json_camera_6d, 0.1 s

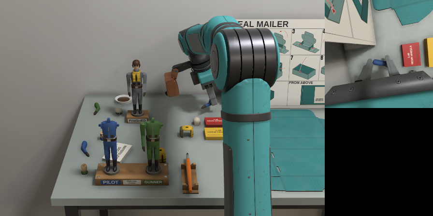R 170 -33 1511, 32 81 50, 8 50 -86, 37. Base. Camera 718, 0 -89 -46
{"arm": {"position": [0.170, -0.033, 1.511], "rotation": [0.945, -0.315, -0.094, 0.081, 0.501, -0.861], "gripper": 0.037}, "base": [0.000, 0.000, 0.000]}

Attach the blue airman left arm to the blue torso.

{"arm": {"position": [0.137, -0.024, 1.467], "rotation": [0.934, -0.072, -0.350, -0.272, 0.491, -0.827], "gripper": 0.033}, "base": [0.000, 0.000, 0.000]}
